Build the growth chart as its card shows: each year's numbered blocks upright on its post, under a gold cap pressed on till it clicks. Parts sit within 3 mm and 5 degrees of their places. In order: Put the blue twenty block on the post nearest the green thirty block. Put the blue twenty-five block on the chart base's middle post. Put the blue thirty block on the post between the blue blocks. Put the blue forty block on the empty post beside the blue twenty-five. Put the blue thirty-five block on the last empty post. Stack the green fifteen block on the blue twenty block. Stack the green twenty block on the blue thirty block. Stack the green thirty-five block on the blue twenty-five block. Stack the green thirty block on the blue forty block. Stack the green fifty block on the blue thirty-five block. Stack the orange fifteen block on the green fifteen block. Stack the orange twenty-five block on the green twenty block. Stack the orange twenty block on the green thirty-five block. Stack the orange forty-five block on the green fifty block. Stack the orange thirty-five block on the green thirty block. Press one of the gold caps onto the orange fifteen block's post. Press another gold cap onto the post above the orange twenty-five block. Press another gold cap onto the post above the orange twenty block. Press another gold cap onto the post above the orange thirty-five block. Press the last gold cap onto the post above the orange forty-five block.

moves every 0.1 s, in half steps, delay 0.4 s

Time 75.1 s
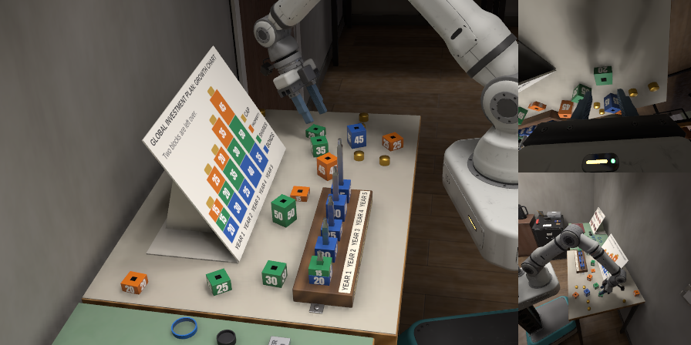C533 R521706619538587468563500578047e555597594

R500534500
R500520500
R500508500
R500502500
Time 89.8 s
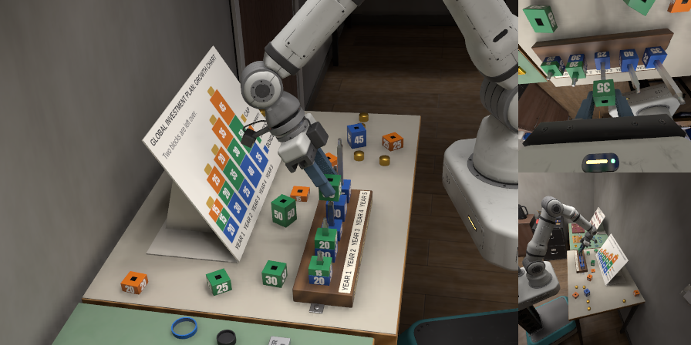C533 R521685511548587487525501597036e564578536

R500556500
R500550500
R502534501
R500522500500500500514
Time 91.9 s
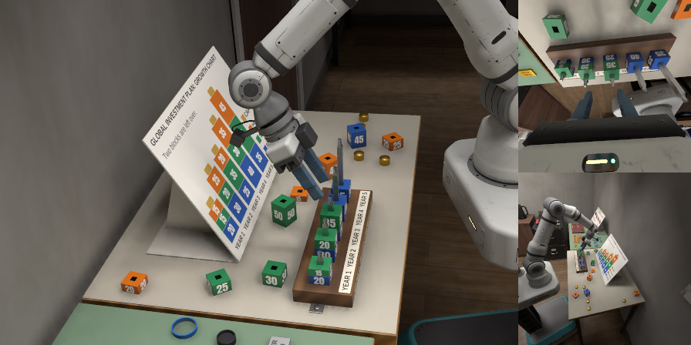C533 R514682506548587486527500596046e560580533

R465572475
R485554490
R495534496
R500520500
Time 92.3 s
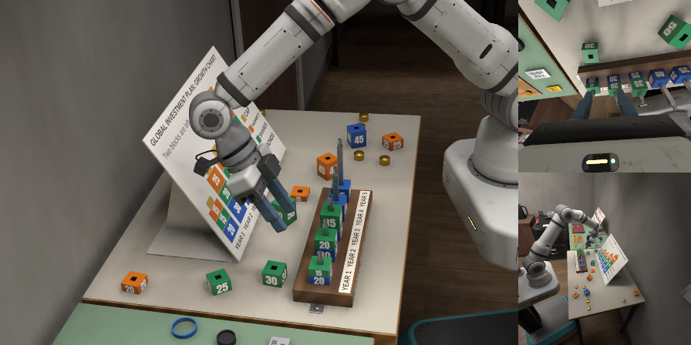C533 R498691494548586485531500595046e546593526

R500510500
hold
hold
hold
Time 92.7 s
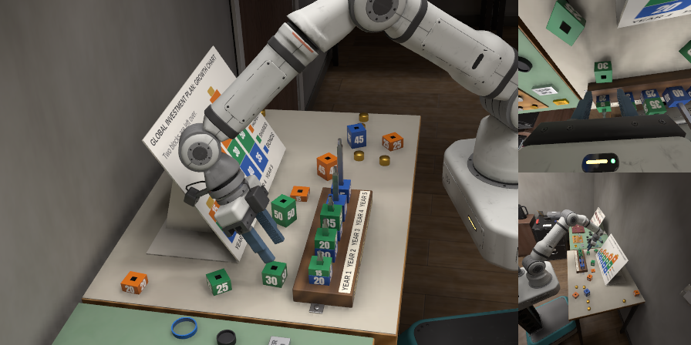C533 R493702490547586483533501594046e539601524

R500518500500502500500
R500538500500504500500
R500554500
R498552499
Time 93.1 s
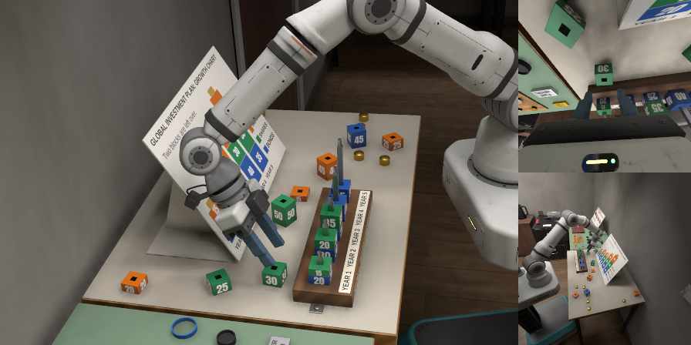C533 R493704490547587483533501594046e539602523

R500538500
R500522500
R500508500
R500504500
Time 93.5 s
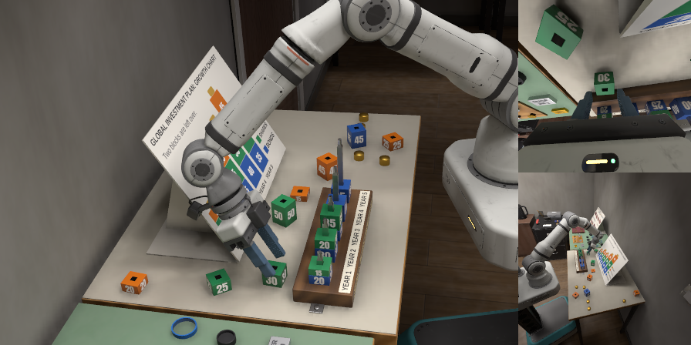C533 R493711490547586482535501594046e536605523

hold
R502500501500500500460
R500498500500500500460
R500498500500500500460
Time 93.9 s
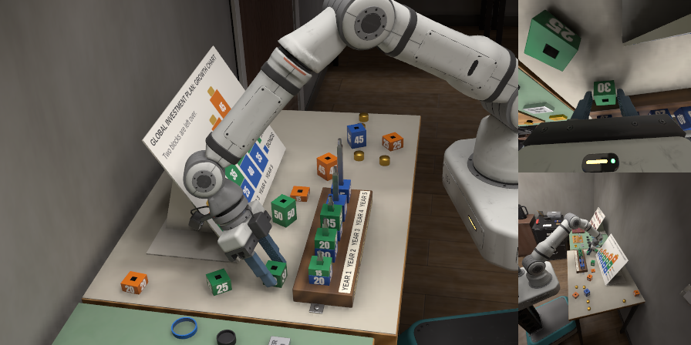C533 R492715490547587482535501594046e534608522

R500498500500500500461
hold
hold
R500500500
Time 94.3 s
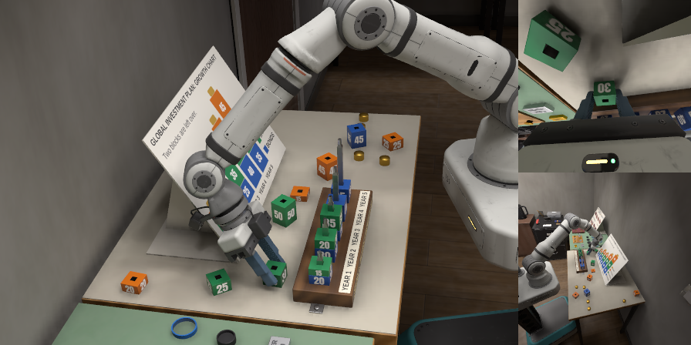C533 R492716490547587482535501594036e534608522

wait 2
R501478503
R503452503
R514418514
R527396528500498500500
R542384550500496500500
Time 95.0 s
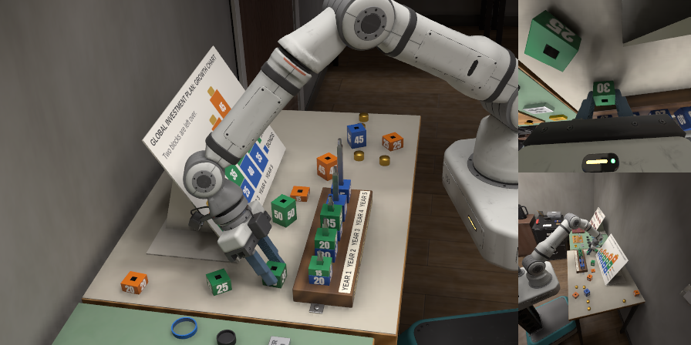C533 R493715490547586482535501594035e534608522

R556388564501494498500
R569400575501492498500
R578410585501492498500
R583424592501492498500
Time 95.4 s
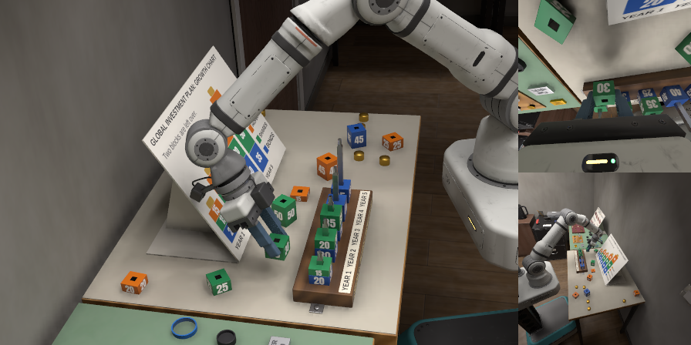C533 R496699494546587482534501594035e541599525

R585440595501492498500
R576464585501492498500
R563488569501492498500
R539510542
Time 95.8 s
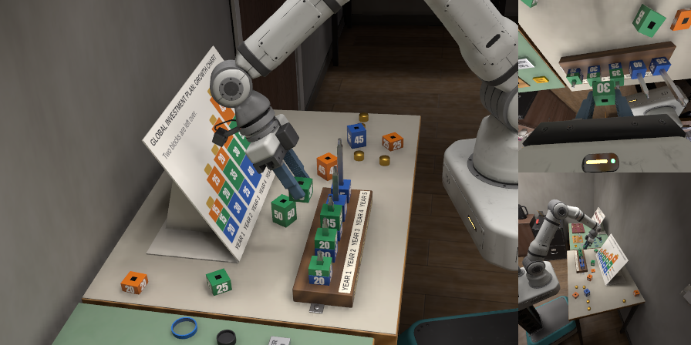C533 R510679509547587484530501595035e557582534

R518522520
R504522506
R501514503
hold
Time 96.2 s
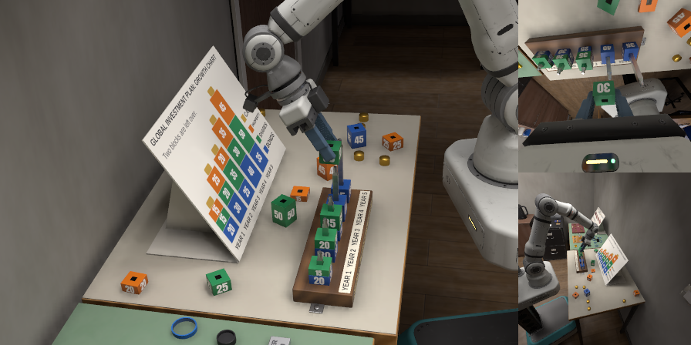C533 R524674525548587486525501597035e572573542

hold
hold
R500506500
R500510500
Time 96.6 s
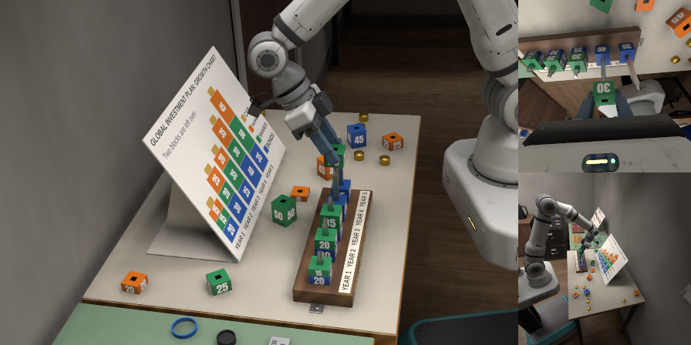C533 R525677526549586487525501597035e571573542

R500516500
R500518500
R500526500
R500534500
R500550500
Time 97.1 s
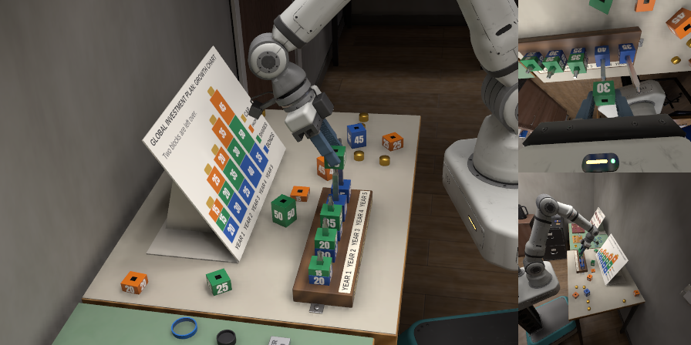C533 R525678526549586487525501597035e571573542

R500562500
R500564500
R500554500
R500536500
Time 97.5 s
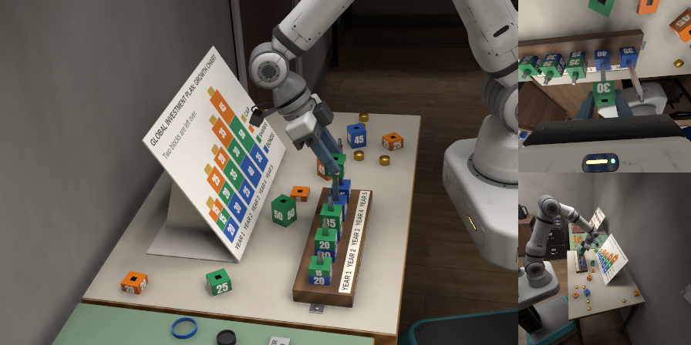C533 R525683526549586487525501597035e568575542

R502522501502498501514
R502508501500498500511
R500502500500500500500
hold
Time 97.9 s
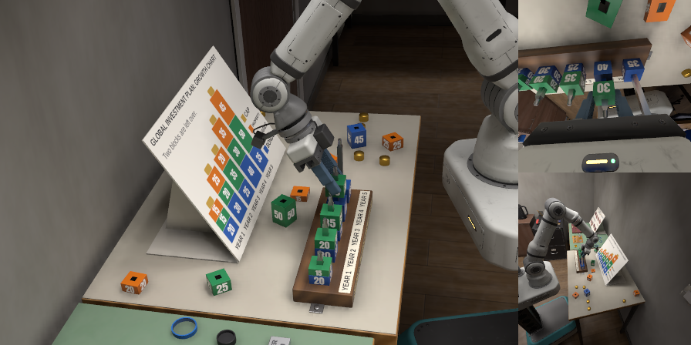C533 R525695526549586487525501597035e561579541

hold
hold
hold
hold
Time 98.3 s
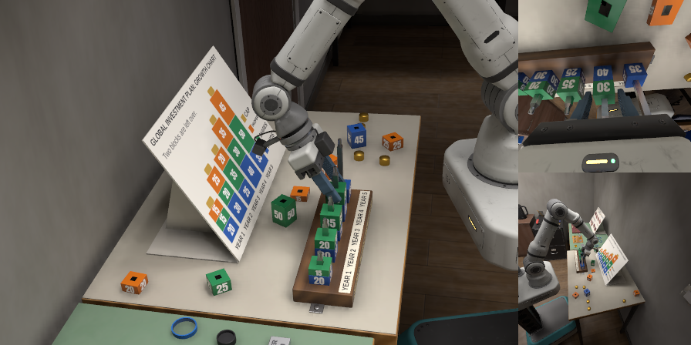C533 R525698526549586487524501597046e559580541

R502482501
R500460500
R497434503500496500500
R492420503500490500500
R482424508500476500500
R471440512500462500500
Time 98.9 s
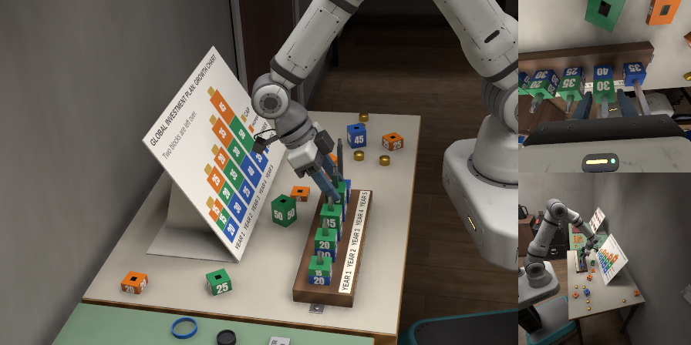C533 R525696526549586487524501597046e560580541

R456466517500446500500
R448490522500436500500
R443510522500430500500
R443526522500430500500
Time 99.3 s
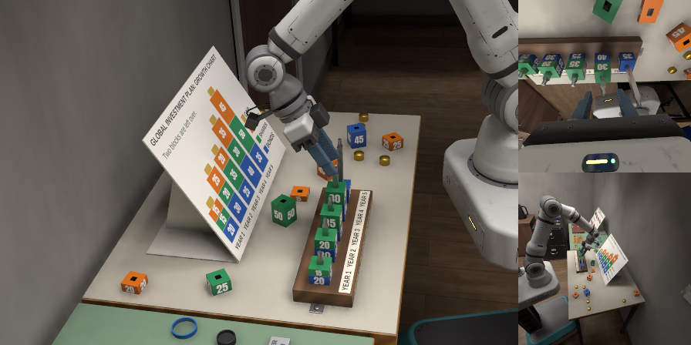C533 R523682527549587493514501599046e567576541

R443540522500432500500
R444550520502436501500
R449556518502442501500
R457560515500450500500
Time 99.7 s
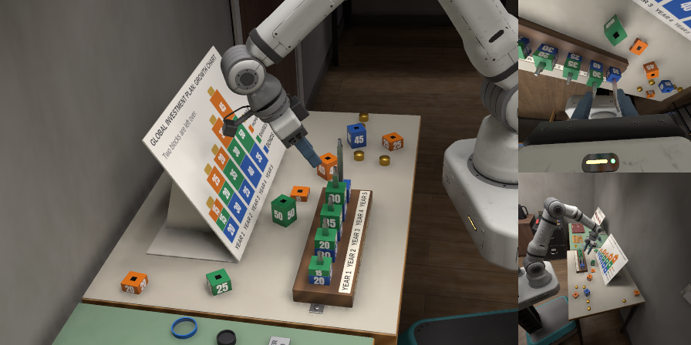C533 R512680531548587514470501595046e562579538

R470554509499466502500
R483546506499482502500
R495530502
R499520502500498500500
